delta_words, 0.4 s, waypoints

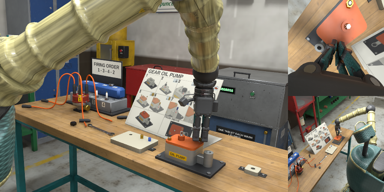R 209 352 909, 0 100 1, 9 -1 100, 8. Camera 447, 1 23 97, 100 -3 0

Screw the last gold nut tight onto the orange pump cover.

R down 1 away 1 cw 52 close 8
